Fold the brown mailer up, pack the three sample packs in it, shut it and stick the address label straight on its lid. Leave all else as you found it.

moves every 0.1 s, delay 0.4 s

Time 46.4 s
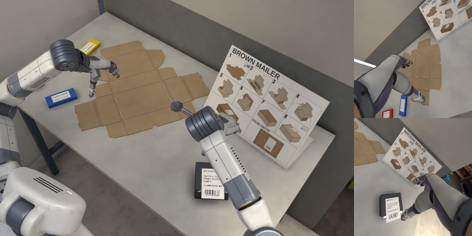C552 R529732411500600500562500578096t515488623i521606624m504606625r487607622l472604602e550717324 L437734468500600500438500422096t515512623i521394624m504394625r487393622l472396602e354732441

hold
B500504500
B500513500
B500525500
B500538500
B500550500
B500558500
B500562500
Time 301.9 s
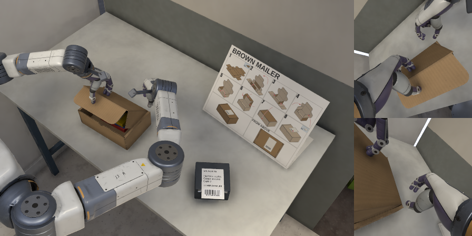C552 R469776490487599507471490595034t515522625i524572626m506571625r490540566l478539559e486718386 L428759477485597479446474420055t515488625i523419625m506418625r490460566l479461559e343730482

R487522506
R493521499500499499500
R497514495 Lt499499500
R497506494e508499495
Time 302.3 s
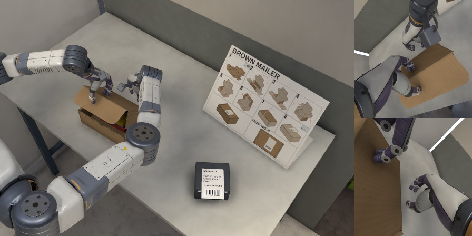C552 R456782499498600501451499587034t515522625i524572626m506571625r490540566l478539559e469720400 L428759477486597479446474420055t516488624i523419625m507418625r490460566l479461559e343730482

hold
R499501498
Rt502499500
hold
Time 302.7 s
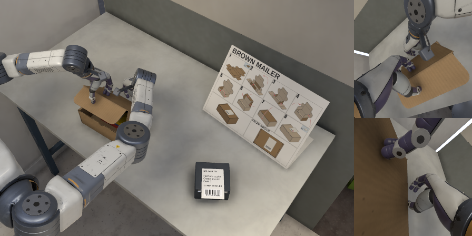C552 R453789499500600500449500586034t514523624i524572626m506571625r490540566l478539559e468723400 L428759477486597479446474420055t515488624i523419625m506418625r490460566l479461559e343730482

Lt500494500i500505500m500505500
Rt503498500 L500501499503500498500
L499503499507500495500i500505500m500501500
Rt503498500 L498506498511500492500i500505500m500498500
Rt503498500 L497507497514500491500t501495500
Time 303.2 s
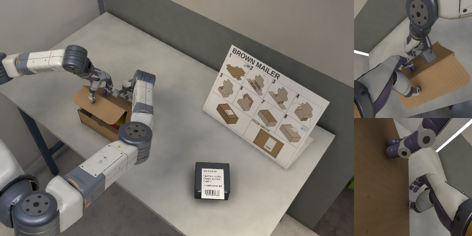C552 R453789498500600500449500586033t513523624i524572626m506571625r490540566l478539559e469722400 L428759477485597479446474420055t515489624i523419625m506419625r490460566l479461559e343730482

L497507497515500490500t501494500i500501500m500504500
Rt503498501 L498508498515500490500t501493499i500501500m500505499r500500499l500500499
Rt504498501 L499508498515500490500r500500498l500499498
L499509498515500490500r500500497
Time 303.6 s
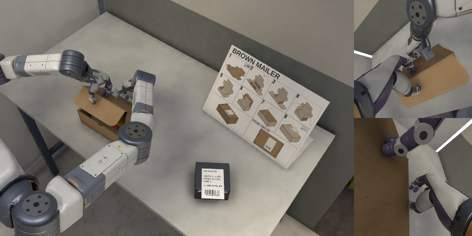C552 R453789498500600500449500586034t514523624i524572626m506571625r490540566l478539559e469722400 L428760477493599490444488418048t515486624i523425625m506420625r490460566l479461559e339732481

L499509499515500489500e486508496
L499509499515500489500l500500499
Rt504499500 L499509499515500490500
L498510499515500490500
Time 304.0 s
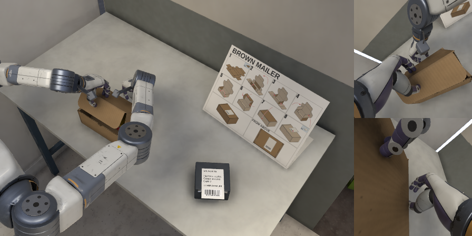C552 R453789498500600500449500586035t514522624i524572626m506571625r490540566l478539559e469722400 L428763476507599511444513418041t515482624i523426625m506425624r490460564l479461558e333736480

L499508500510500493500r500499499l501500499
L500505501
hold
R500500500 L500500500500500500500
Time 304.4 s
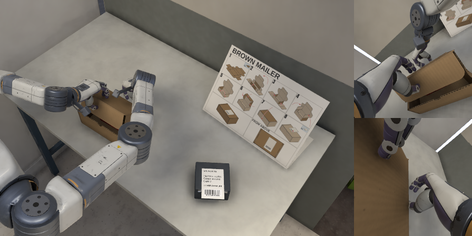C552 R453789498500600500449500586034t515522624i524572626m506571625r490540566l478539559e469722400 L428765476521593531448537423040t515481623i523427625m506425624r490460563l478460557e329740477

L500500500
hold
Lr500500499
hold
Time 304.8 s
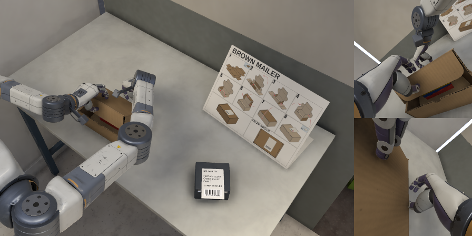C552 R453789498500600500449500586034t515522624i524572626m506571625r490540566l478539559e469722400 L428766476525590536449544426040t515481623i523427625m506425624r490459562l479460556e328741477

hold
R500501500 L500506501504500497500
L499513499510500493500
R499501500 L497519496513500492500
L495521494512500492500
L495519494509500494500t500499501
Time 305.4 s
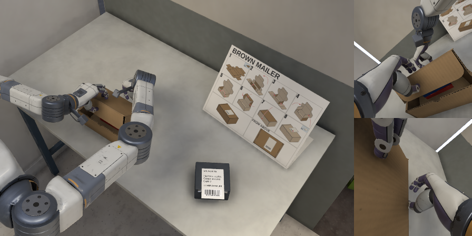C552 R453789498500600500449500586034t515522624i524572626m506571625r490540566l478539559e469722400 L427766476525590536449544426040t515481623i523427625m506425624r490459561l479460556e327741476

Rt502498501 L496517495506500496500t501496500i500504499m500503500
L498511497504500498500
Lt500495500m500504500
Rt502499500 Li500504500m500503500
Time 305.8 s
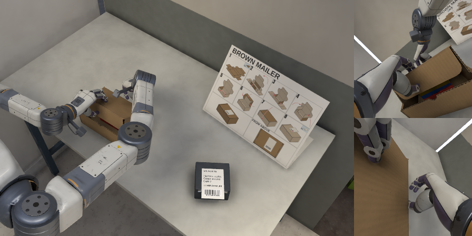C552 R453789498500600500449500586034t516522624i524572626m506571625r490540566l478539559e469722400 L426772474534580550455560434040t515480623i523426625m506425624r490459561l479460556e324747472

L500502500500500500500
Lt500494499
Rt502500500 Lt500495499l500500499
L500501500498500501500t500498500i500502500m500501500e502496503
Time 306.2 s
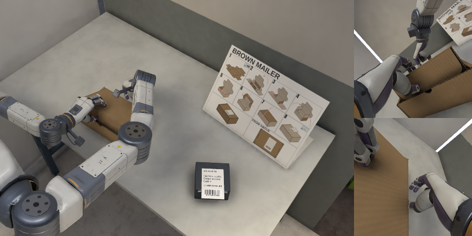C552 R453789498500600500449500586035t515521625i524572626m506571625r490540566l478539559e469722400 L425775473536576553457564437040t515481624i524426625m506426625r490459561l479460556e323749471

L500500500496500503500t500501500i500499500m500499500l500500501
Rt502500499 L499500499491500506500t500503500i500498500m500498500l500500501
L498501498487500509500t500504500i500496500m500496500
L498502497485500510500t500507500i500492500m500492500r500500502l500500501
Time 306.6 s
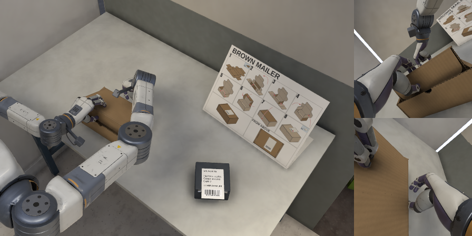C552 R453789498500600500449500586035t515522625i524572626m506571625r490540566l478539559e469722400 L425775472536577553457564436041t515481624i524426625m506426625r490459561l479460555e323749471

Rt501499500 L497505496486500510500i500492500m500493500l500500502
R502494500 L497508495487500510500t500504500i500494500m500494500r500501503
R504483500 L497510495488500509500t500501500r500500502l500500502
R509472498501501500500t501499501 L497512496490500507500r500500502e502497503
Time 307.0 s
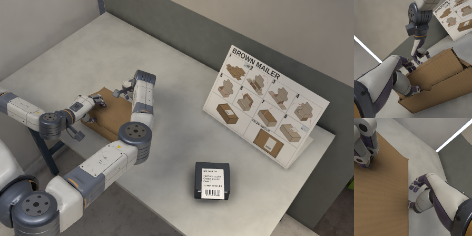C552 R453789498500600500449500586034t516522624i524572626m506571625r490540566l478539559e469722400 L424776471529586542452551429049t515485624i524421625m507421625r490459561l479460556e324747472

R514465494502502500500t499500501 L498513496492500505500m499501500r500500502e501498502
R519466485503505501500 L499513497494500504500i499501500m499503500
R521472475505507503500t499501500 L499511498495500503500i499502500m499504500l501501501
R524476467506509503500e544485455 L499510499497500502500i500503500m500506500
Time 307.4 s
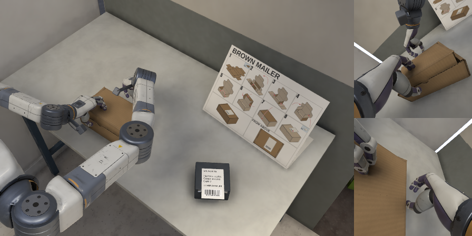C552 R454785498500600500449500586035t516522624i524572626m506571625r490540566l478539559e470721399 L423779469517595526446531421062t515490624i524414625m507413625r490459564l478460558e326745474

R525478465507509503500e540484452 L500508500m500506500
R524478465507509503500 L500506500m500506500
R524480465507509504500 Lm500506500
R521482470506508504500 Lm500507500
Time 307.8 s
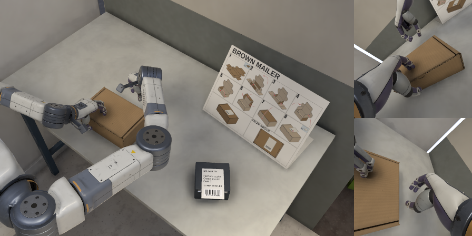C552 R462772491498600506456494590035t515522625i524572626m506571625r490540566l478539559e483714390 L422784468512598518445522419062t515490624i523415625m506412625r490460566l479461559e326745474

R517486477504507503500
R510492487502504501500 Lm500508500
R504497495
R501500500 Li501501500m501509500
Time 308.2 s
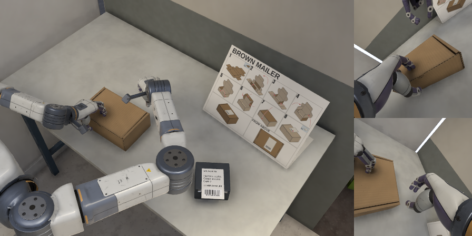C552 R473762475495598518470481594034t515522625i524572626m506571625r490540566l478539559e500708365 L422784468513597519445523420060t515490624i523416625m506413625r490460566l479461560e326746474

hold
Lm500510500
Li500501500
hold
